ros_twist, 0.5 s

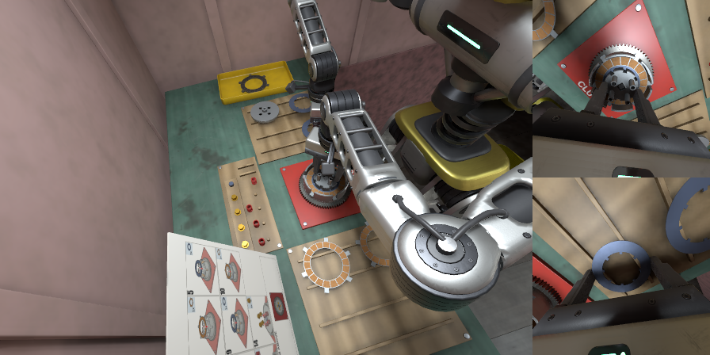R 253 -201 18, 0 0 -100, -39 -92 0, 97. L 310 3 73, 0 0 -100, 70 -71 0, 46. Base. Camera 505 312 599, -7 -54 -84, -96 26 -9

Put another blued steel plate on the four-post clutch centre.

right_twist: {linear: {x: 0.012, y: 0.041, z: 0.043}, angular: {x: 0.00, y: 0.00, z: -0.03}}
right_gripper: {position: 0.080}
left_twist: {linear: {x: 0.038, y: 0.099, z: 0.053}, angular: {x: 0.00, y: 0.00, z: -0.18}}
left_gripper: {position: 0.042}
cmd_vel: {linear: {x: 0.000, y: 0.000}, angular: {z: 0.000}}
